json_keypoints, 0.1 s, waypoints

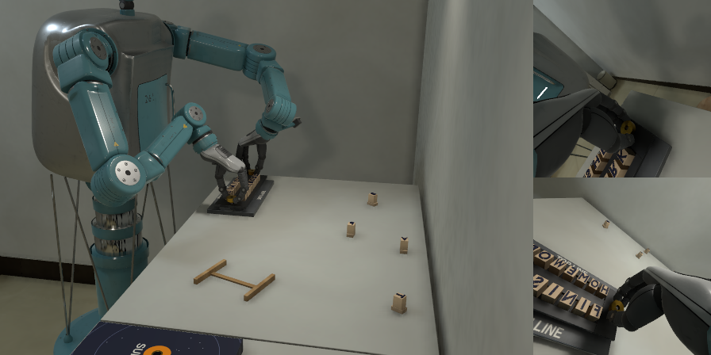R 385 -109 47, 1 3 -100, 98 -22 0, 18, tips 19 29 124, 24 61 125, 6 62 126. L 385 112 46, -2 1 -100, 92 -38 -2, 18, tips 13 -31 124, 24 -65 126, 6 -62 124. Base. Camera 761 -1433 564, -20 93 -32, 98 21 0
{"right": {"points": [383.7, -113.4, 167.1, 366.5, -105.1, 47.1, 403.7, -113.4, 47.3], "thumb": [18.6, 28.5, 124.2], "index": [24.3, 61.2, 125.0], "middle": [5.9, 62.1, 125.5]}, "left": {"points": [386.5, 110.3, 165.6, 402.0, 104.7, 45.2, 367.3, 119.1, 45.9], "thumb": [13.4, -30.7, 124.2], "index": [23.8, -64.9, 125.5], "middle": [5.8, -61.7, 124.3]}, "base": [0.0, 0.0, 0.000]}

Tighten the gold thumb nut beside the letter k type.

{"right": {"points": [383.2, -114.1, 165.2, 373.4, -108.5, 45.1, 395.4, -116.5, 45.2], "thumb": [16.3, 43.5, 120.1], "index": [22.0, 52.8, 122.7], "middle": [5.5, 54.8, 122.0]}, "left": {"points": [385.8, 110.9, 163.6, 394.9, 108.2, 43.5, 375.2, 119.5, 43.9], "thumb": [17.0, -43.8, 120.1], "index": [22.1, -53.5, 122.4], "middle": [6.0, -58.6, 123.5]}, "base": [0.1, 0.2, 0.000]}
